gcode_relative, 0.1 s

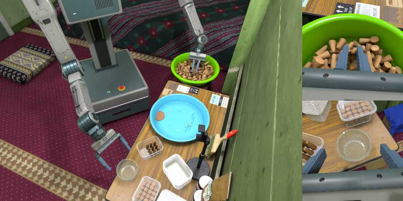R 744 -100 102, 68 35 -64, 46 -89 0, 110. L 306 531 34, 59 -49 -64, -64 -77 0, 16. Camera 1168 -71 927, -62 20 -76, 36 93 -5

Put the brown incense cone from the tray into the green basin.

T2 G91 G1 X0.2 Y-0.3 Z-2.4 A0.0 B0.0 C0.0 S31.6
